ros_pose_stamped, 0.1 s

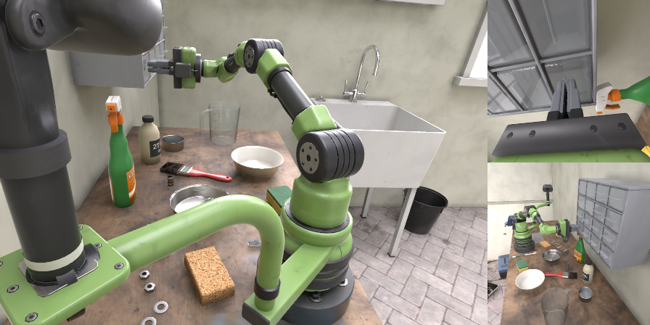R 514 -58 324, 71 71 0, 0 0 -100, 2. Camera -161 422 466, 55 -71 -44, -77 -63 7
pose: {position: {x: 0.5137, y: -0.0584, z: 0.3243}, orientation: {x: -0.653, y: 0.271, z: -0.270, w: 0.653}}
gripper: {position: 0.0025}

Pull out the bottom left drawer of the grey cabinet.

pose: {position: {x: 0.5090, y: -0.0639, z: 0.3243}, orientation: {x: -0.653, y: 0.272, z: -0.270, w: 0.653}}
gripper: {position: 0.0000}
